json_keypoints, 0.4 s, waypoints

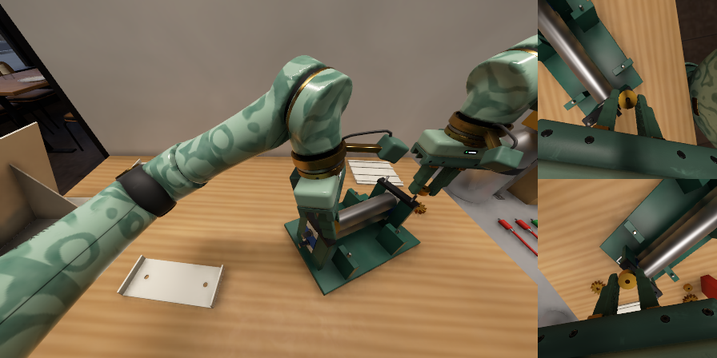R 468 -322 179, 0 0 -100, 12 99 0, 25. L 379 -106 178, -14 -31 -94, -91 41 1, 25. Base. Head 1 42. Camera 199 1 447, 74 1 -67, 1 -100 0
{"right": {"points": [467.7, -322.0, 299.2, 465.6, -343.8, 179.1, 470.8, -299.6, 179.3]}, "left": {"points": [396.2, -68.9, 290.9, 358.6, -96.3, 178.1, 399.2, -114.7, 177.8]}, "base": [0.0, 0.0, 0.000], "head": [0.012, 0.737]}

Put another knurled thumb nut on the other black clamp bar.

{"right": {"points": [468.5, -320.9, 294.6, 466.9, -338.6, 174.5, 471.0, -302.7, 174.7]}, "left": {"points": [395.2, -70.3, 286.4, 361.8, -99.4, 173.4, 394.8, -114.4, 173.3]}, "base": [0.0, -0.2, 0.000]}
